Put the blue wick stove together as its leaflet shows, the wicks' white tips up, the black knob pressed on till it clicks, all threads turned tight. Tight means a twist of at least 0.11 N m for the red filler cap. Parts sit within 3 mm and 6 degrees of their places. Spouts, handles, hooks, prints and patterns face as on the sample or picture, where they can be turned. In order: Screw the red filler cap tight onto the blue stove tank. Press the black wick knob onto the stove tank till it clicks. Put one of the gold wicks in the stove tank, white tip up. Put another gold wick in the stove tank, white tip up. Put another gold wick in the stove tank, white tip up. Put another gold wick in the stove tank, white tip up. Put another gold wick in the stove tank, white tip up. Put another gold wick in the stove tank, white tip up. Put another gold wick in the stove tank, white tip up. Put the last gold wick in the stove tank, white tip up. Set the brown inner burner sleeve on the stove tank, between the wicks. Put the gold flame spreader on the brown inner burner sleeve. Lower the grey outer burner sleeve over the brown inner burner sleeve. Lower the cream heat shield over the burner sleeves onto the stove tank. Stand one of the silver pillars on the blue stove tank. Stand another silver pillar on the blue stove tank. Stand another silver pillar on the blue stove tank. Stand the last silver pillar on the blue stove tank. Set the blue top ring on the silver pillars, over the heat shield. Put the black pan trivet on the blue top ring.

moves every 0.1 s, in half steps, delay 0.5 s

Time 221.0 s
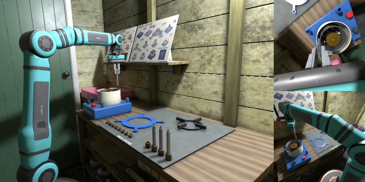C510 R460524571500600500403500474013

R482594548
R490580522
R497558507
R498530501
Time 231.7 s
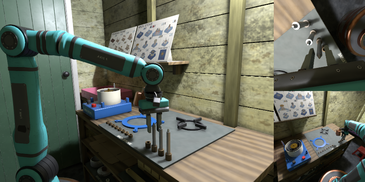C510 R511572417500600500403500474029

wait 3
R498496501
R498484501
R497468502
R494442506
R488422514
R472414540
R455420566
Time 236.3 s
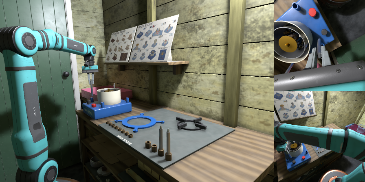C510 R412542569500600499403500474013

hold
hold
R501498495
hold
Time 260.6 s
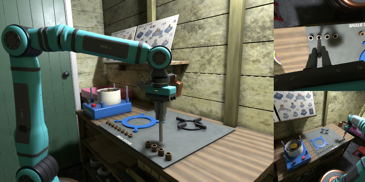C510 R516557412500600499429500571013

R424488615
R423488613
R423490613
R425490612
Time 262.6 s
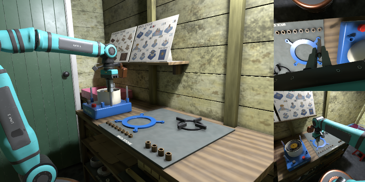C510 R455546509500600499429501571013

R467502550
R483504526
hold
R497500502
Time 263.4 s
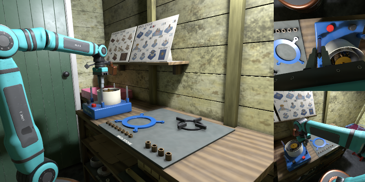C510 R437544536500600500429500571013

hold
R501498497
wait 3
R500504496
R498512497
R498528497
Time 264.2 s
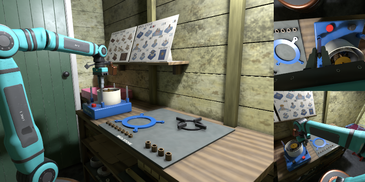C510 R437544536500600500429500571013

R499542498
R499550498
R499550498
R499540498
R499528498
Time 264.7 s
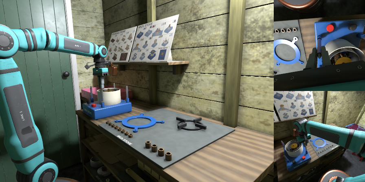C510 R437545536500600500429500571013

R499514498
R499508498
hold
hold
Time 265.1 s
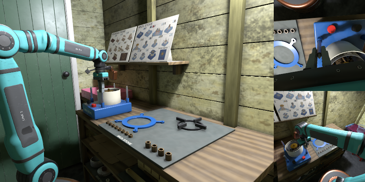C510 R437554536500600500429500571013

R499504498
R499500498500500500513
hold
hold
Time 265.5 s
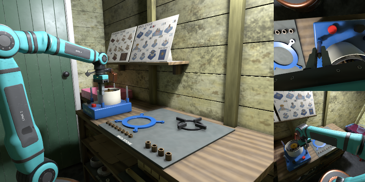C510 R437556536500600500429500571013

hold
R499494498
R499482498
R499466498
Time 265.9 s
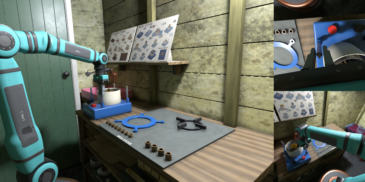C510 R437556536500600500429500571026

R501442497
R504424495
R519428484
R538448473500502500500
R564482455500504500500
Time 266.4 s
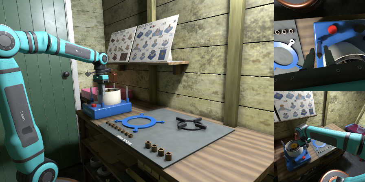C510 R437555536500600500429500571026

R585512443500506500526
R597538433500506500500
R601554431499506498500
R601564431499506498500
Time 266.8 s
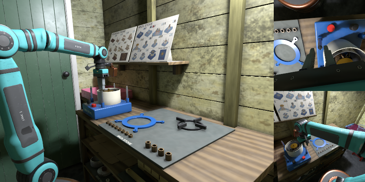C510 R438545536500600500429500571026

R600568429499506498500
R597570428499506498500
R595574429499506498500
R595574429499506498500
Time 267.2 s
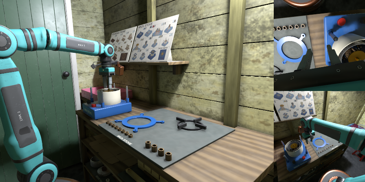C510 R453546526499600500432499573052

R595576429499506498500
R594574428499506498500
R597572428499506498500
R597568428499506498500
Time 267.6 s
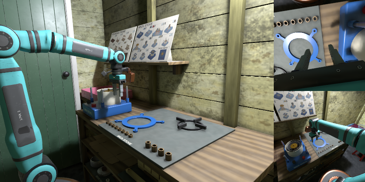C510 R468556515499600500434499575052

R597568428499506498500
R592564431499506498500
R583560437499506498500
R563550453
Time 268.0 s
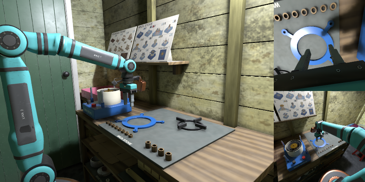C510 R485569504499600500437499578052

R540538469
R517522485
R506508494
hold
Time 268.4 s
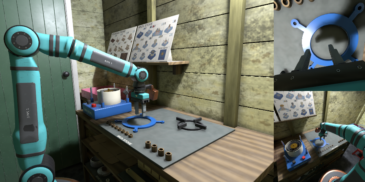C510 R503582490499600500440500580052

hold
hold
hold
hold
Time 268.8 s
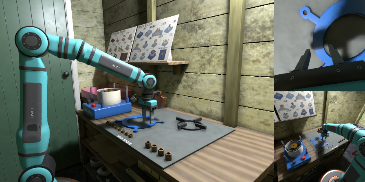C510 R510588485500600500441500581052

R496498500
hold
hold
R498498501
R498498501
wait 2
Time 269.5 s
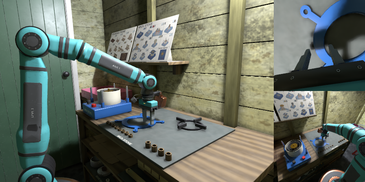C510 R510588485500600500441500581052

R497502499
R497508499
R497516499
R497522499
R499522498
R499516498
hold
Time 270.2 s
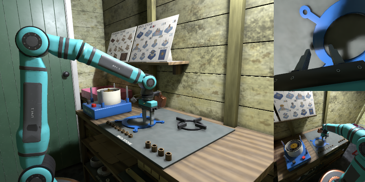C510 R510589485500600500441500581052

hold
hold
R498498501500500500460
R498498501500500500460
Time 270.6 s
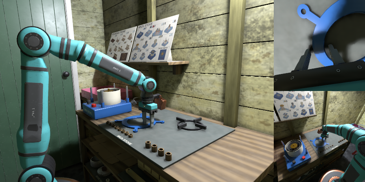C510 R510593485500600500441500581052

R498498501500500500461
hold
hold
hold
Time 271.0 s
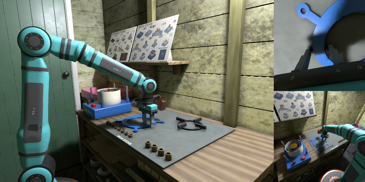C510 R510593485500600500441500581050

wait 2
R497494499
R497484499
R497464499
R497438502
R496418505
R494406506
R494416506
R494434506
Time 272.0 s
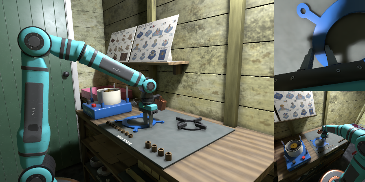C510 R510593485500600499441501581032

R495460503
R497480502
hold
R498494501503500501500
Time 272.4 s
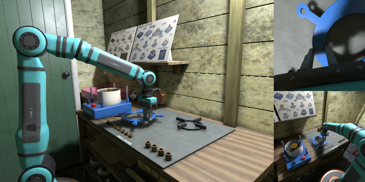C510 R509580486500600499441501581032

hold
R497494499504500502500
hold
R497496499
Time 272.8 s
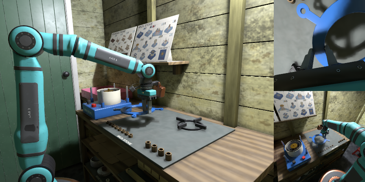C510 R509574486500600499441501581032

R498494501
R497482502
R496466500
R487436501
R477410504503502501500
